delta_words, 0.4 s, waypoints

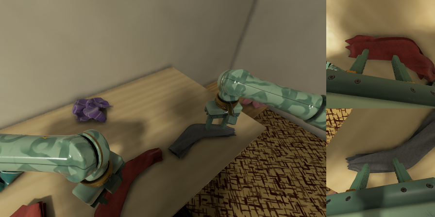R 212 451 350, 0 100 -1, -99 0 -10, 53. L -148 450 121, -1 100 -1, 46 1 89, 55. Base. Head -15 45. Camera 1286, 0 71 71, 100 0 0

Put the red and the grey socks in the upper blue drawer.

R left 1 down 38 away 11 open 3 L right 1 down 38 away 5 tipaway 0 B500500500
